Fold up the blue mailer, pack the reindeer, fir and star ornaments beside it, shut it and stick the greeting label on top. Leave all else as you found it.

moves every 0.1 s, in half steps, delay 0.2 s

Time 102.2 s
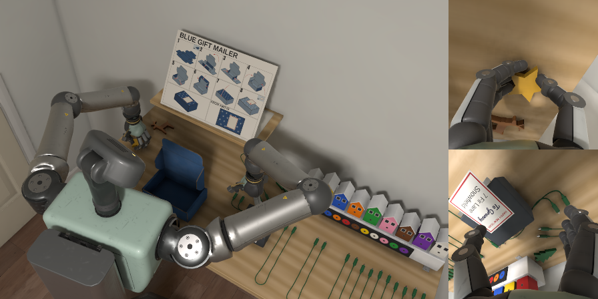C548 R538834482500600500460500592121t500430645i523569647m500569647r477568647e569736420 L416862576500600500409500541036t500528644i523498644m500475647r477476646e374755523

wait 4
L498478499
L498456499
L499432497
L500418496
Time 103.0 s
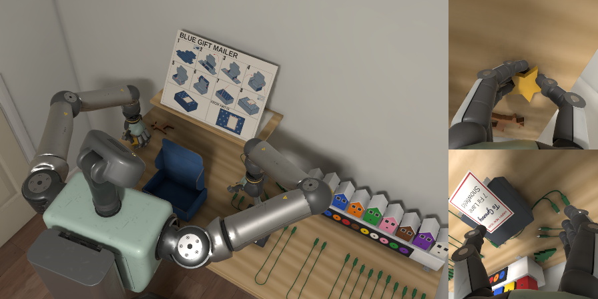C548 R538834482500600500460500592121t500430645i523569647m500569647r477568647e569736420 L416859577500600500409500541036t500528644i523498644m500474647r477476646e374754523

L499424497
L499440497
L499468497
hold
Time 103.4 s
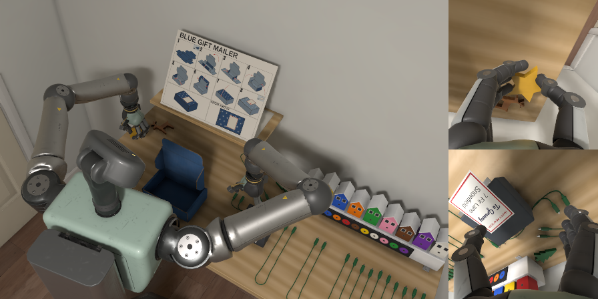C548 R538834482500600500460500592121t500430645i523569647m500569647r477568647e569736420 L416843577500600500409500541036t500528644i523498644m500474647r477476646e371745522

hold
hold
R525502512500522500500t500501500i500499500m500498500r500499500 L495498458500502500500
R554506525500546500500t500505500i500495500m500495500r500495500 L490496416500504500500e440482487
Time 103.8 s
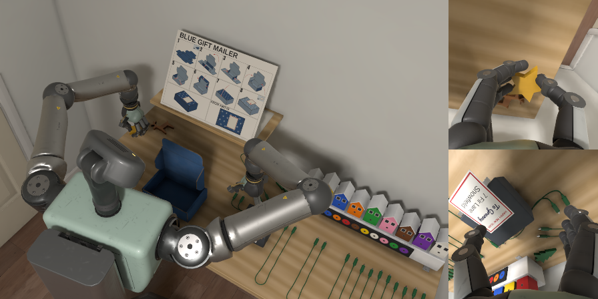C548 R538834482500600500460500592121t500430645i523569647m500569647r477568647e569736420 L416841577500600500409500541036t500528644i523498644m500474647r477476646e371743521

R569506532500556500500t500508500i500492500m500492500r500492500 L488494393501504498500
R574508535500560500500t500510500i500490500m500490500r500490500 L489494382500506500500
R578510545500562500500t500509500i500490500m500490500r500491500 L488494378498506499500
R579510557500558500500t500507500i500496500m500496500r500496500e486512544 L490494379498506499500
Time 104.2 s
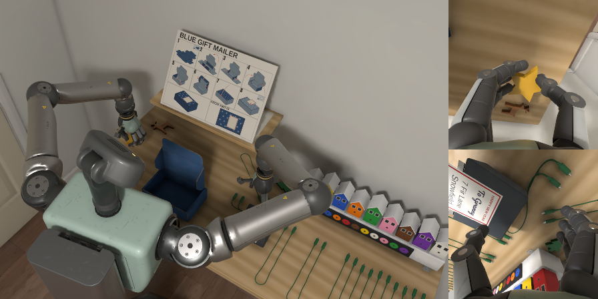C548 R550835488500600500493500600109t500436645i523563647m500563647r477562647e569738421 L414840559500600501410500543036t500528644i523498644m500474647r477476646e359741519

R575510572500550500500i500496500m500496500r500496500e475510563 L488496378497506501500
R568510582501538498500t500500501i500497500m500497500e465514581 L494496380497506501500e475494488
R561510592501528498500t500496500i500499500m500499500r500500499e451520596 L513496382498506499500e497494497
R554510593501520498500t500499499i500499500m500499500r500499500e435524607 L536496389498506499500e531494510
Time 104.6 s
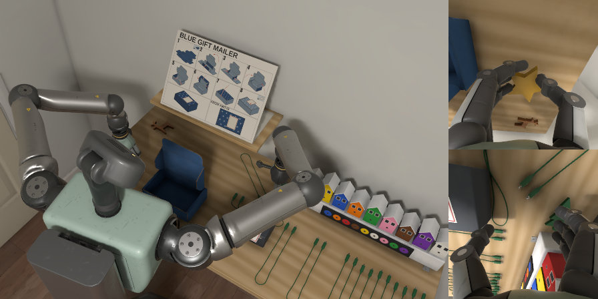C548 R567838501499600499533501594094t500443646i523556647m500556647r477555647e566740429 L412839533500600501412500547036t500528644i523498644m500474647r477476646e347740514

R545510583501514498500t500502499i500499500m500499500r500499500e428530603 L564496404499504502500e572490525
R536506565501510498500t500513500i500494500m500493500r500494500 L586496423499502502500e603488530
R520502533501506498500t500502500i500499500m500499500r500499500 L596496432e614490524
Ri500501500m500501500r500501500 L596496436e616494516
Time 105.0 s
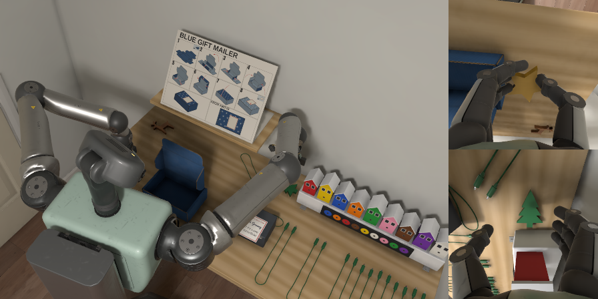C548 R578840520500600499547501588094t500442645i523554647m500554647r477554647e554745451 L423838511500600501414499550036t500528644i523498644m500474647r477476646e352738516

L596498450498502499500e612500510
Rm500502500 L591504470
L580510493
L573516510
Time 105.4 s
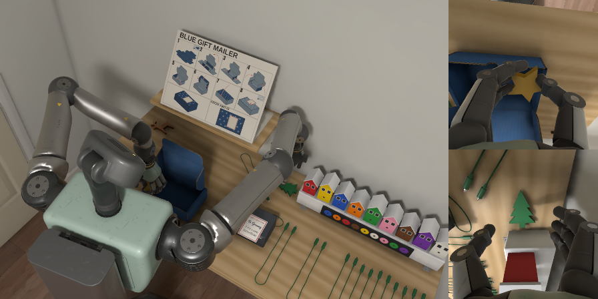C548 R580840523500600499548500588090t500445645i523553647m500553647r477553647e549748456 L442838500500600500414500551036t500528644i523498644m500474647r477476646e378736520

L565524517
L555534515
L533550511
L513564506e529538500
